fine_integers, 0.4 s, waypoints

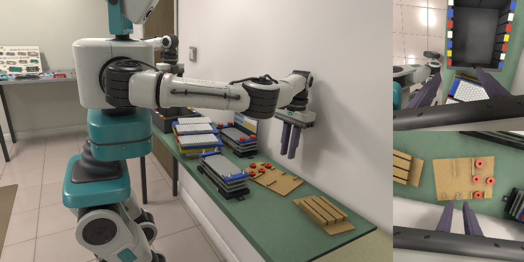R 593 -192 90, 0 0 -100, -19 98 0, 23. L 301 335 177, 0 0 -100, 94 35 0, 91. Base. Camera 2 -863 500, 32 87 -37, 94 -33 2
59259,-19229,9036,3054,-31262,9,2262,30050,33509,17654,-17866,-25801,-41,9084,0,0,0

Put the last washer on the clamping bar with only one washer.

59178,-19241,2557,3062,-31267,6,2262,30052,33512,17650,-17866,-25803,-25,9084,0,-5,-2
